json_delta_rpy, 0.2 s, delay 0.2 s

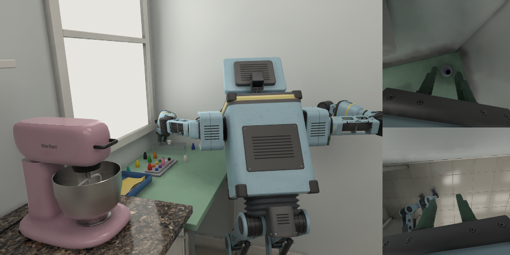R 262 -434 116, 0 0 -100, -25 -97 0, 42. L 712 517 33, 32 27 -91, 65 -76 0, 38. Base. Camera -1231 402 609, 97 -5 -24, -6 -100 -3

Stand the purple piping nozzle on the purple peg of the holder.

{"left": {"position": {"x": 1.0, "y": 1.3, "z": -3.0}}}
